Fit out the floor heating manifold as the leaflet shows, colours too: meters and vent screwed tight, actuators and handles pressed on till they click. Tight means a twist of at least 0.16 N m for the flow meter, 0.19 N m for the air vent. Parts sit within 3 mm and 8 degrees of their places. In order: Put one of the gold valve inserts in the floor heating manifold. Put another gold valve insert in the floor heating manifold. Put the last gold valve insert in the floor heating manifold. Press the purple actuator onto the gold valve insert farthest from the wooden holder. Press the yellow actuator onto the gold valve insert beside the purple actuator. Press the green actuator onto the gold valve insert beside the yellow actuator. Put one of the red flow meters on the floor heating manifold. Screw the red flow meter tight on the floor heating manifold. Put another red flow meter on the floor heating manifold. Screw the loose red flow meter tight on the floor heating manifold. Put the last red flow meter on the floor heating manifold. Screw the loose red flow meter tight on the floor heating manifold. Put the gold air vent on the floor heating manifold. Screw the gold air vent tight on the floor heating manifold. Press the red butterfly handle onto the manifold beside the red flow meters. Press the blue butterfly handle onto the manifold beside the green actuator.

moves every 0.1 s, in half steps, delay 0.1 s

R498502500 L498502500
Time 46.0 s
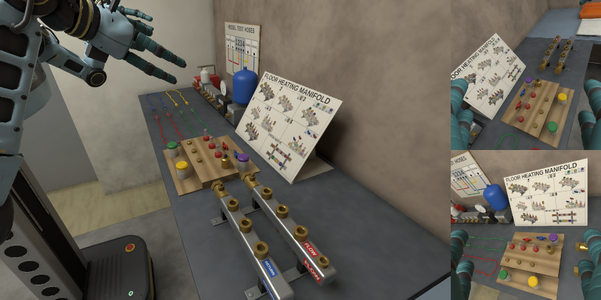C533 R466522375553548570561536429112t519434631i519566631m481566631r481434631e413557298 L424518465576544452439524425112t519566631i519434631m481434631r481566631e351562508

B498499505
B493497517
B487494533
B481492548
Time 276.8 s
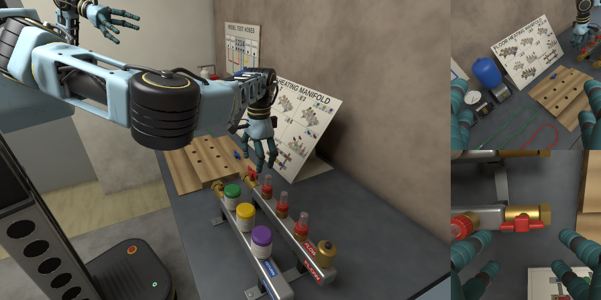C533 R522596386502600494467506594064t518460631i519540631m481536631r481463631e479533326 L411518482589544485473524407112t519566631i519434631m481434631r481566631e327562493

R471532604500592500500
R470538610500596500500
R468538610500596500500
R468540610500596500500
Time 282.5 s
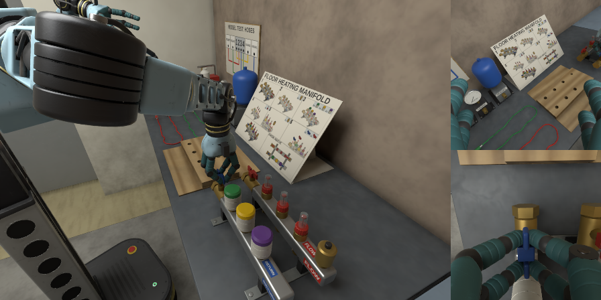C533 R495600372500600500592500539000t518493630i519508631m481508631r481493630e468516307 L411518482589544485473524407112t519566631i519434631m481434631r481566631e327562493

hold
hold
R498510500
R498518500500502498500
R498522498
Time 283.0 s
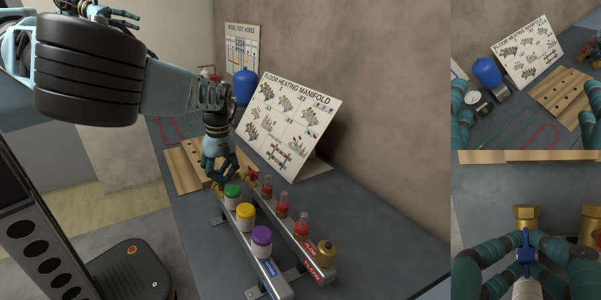C533 R495601372500600500592500539000t518493630i519508631m481508631r481493630e468516307 L411518482589544485473524407112t519566631i519434631m481434631r481566631e327562493

R500522498
R500524498
R498524500
R498518500t500521488m500466474r500533476
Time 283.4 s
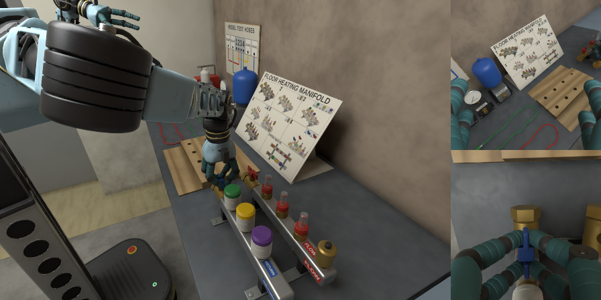C533 R495605372500600500593500538000t518493630i519508631m481508631r481493630e469518308 L411518482589544485473524407112t519566631i519434631m481434631r481566631e327562493

hold
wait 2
R498504498
R498496498
hold
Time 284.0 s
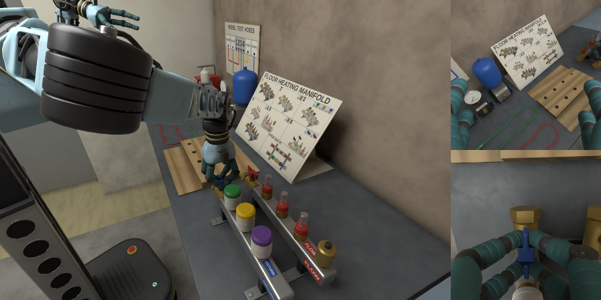C533 R495605372501600500593499538000t518492630i519508630m481508630r481493630e469518308 L411518482589543485473524407112t519566631i519434631m481434631r481566631e327562493

hold
R498496498
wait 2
R498498498t500511495i500481489m500481490r500518490
Rt500501500i500501500m500501500r500501500
Rt500498500i500502500m500502500r500498500
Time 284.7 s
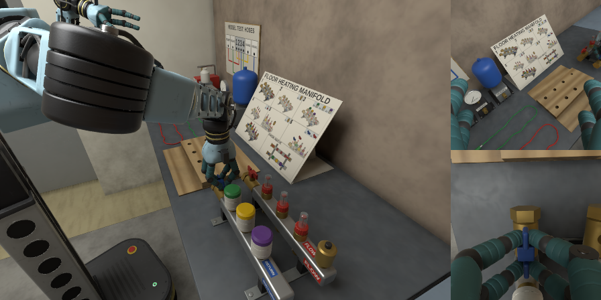C533 R495605372501600500593500538000t518492630i519508631m481509630r481492630e469518308 L412518482589544485473524407112t519566631i519434631m481434631r481566631e327562493

Rt500496500i500504500m500504500r500496500
Rt500489500i500510500m500509500r500489500
R500498500t500479500i500522499m500521499r500479500
R498480500t500483500i500518500m500517500
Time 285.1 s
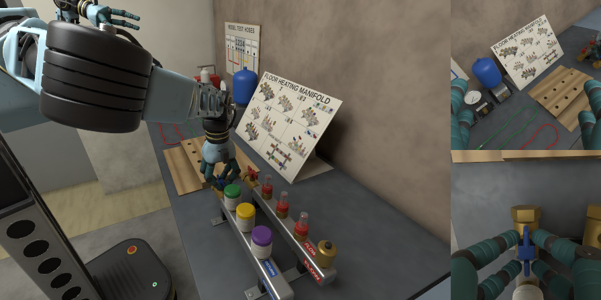C533 R495605372501600500593500538016t518484631i519516631m481516631r481485631e469518308 L411518482589544485473524407112t519566631i519434631m481434631r481566631e327562493

R498456500i500511500r500488500
R496428504502498500500t500497500
R493408510502494500500
R478408531500484500500
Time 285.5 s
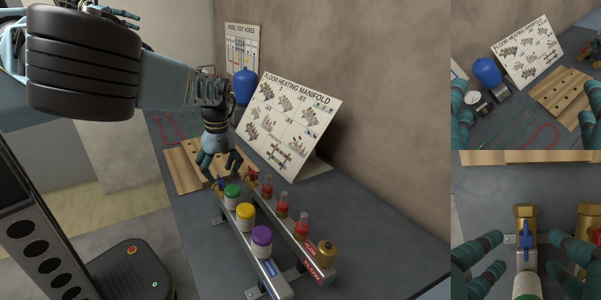C533 R495596372501600500592499539044t518470631i519530631m481530631r481470631e468514307 L411518482589544485473524407112t519566631i519434631m481434631r481566631e327562493

R463420556500474500500
R452438577500466502500
R447452587500462502500
R445462589498460502500
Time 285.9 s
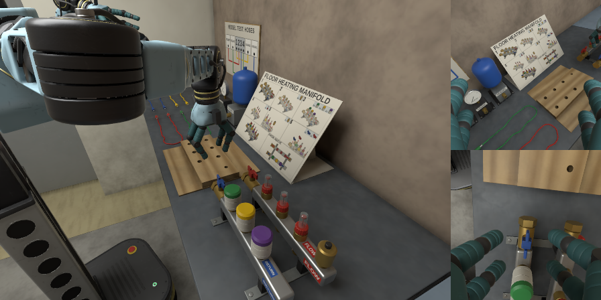C533 R488582382501600501585499552044t518470631i519530631m481530631r481470631e469515308 L411518482589544485473524407112t519566631i519434631m481434631r481566631e327562493

R444466585500462500500
R452472573500468500500e536570570
R463478554500476500500e527544561
R478488533500486500500e516524539
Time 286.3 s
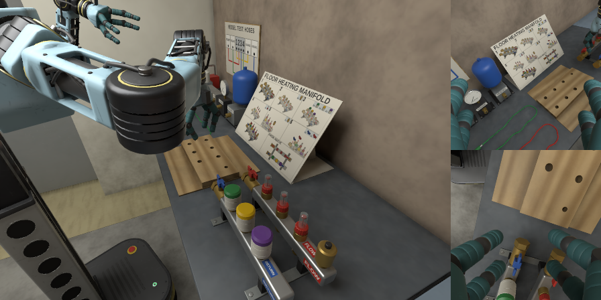C533 R480576396500600500572500569044t518470631i519530631m481530631r481470631e476530319 L411518482589544485473524407112t519566631i519434631m481434631r481566631e327562493

hold
hold
hold
hold
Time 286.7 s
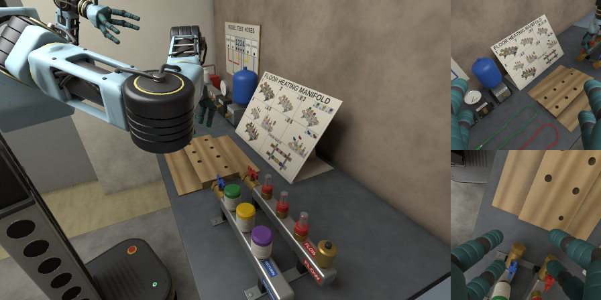C533 R478575399500600500569500572044t518470631i519530631m481530631r481470631e478533324 L411518482589544485473524407112t519566631i519434631m481434631r481566631e327562493

hold
hold
hold
hold
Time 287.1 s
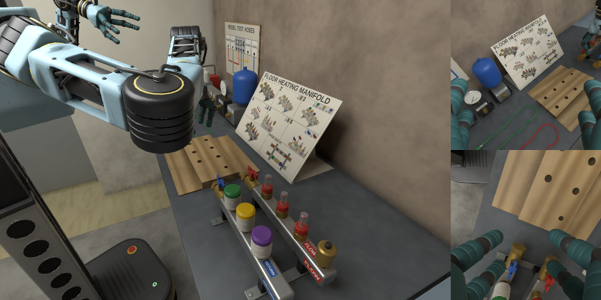C533 R478575399500600500569500572044t518470631i519530631m481530631r481470631e478533324 L411518482589544485473524407112t519566631i519434631m481434631r481566631e327562493

hold
hold
hold
hold
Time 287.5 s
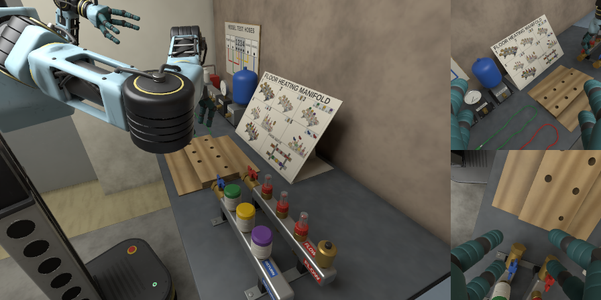C533 R478575399500600500569500572044t518470631i519530631m481530631r481470631e478533324 L411518482589544485473524407112t519566631i519434631m481434631r481566631e327562493

done
